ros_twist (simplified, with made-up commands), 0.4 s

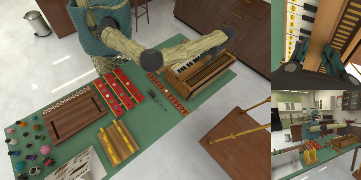R 813 -246 161, -8 4 -100, 75 -66 -9, 50. Base. Camera 481 -998 890, -12 47 -87, 97 23 -1

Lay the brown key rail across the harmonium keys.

twist: {linear: {x: 0.012, y: 0.013, z: 0.000}, angular: {x: 0.00, y: 0.00, z: 0.00}}
gripper: {position: 0.030}
cmd_vel: {linear: {x: 0.000, y: 0.000}, angular: {z: 0.000}}
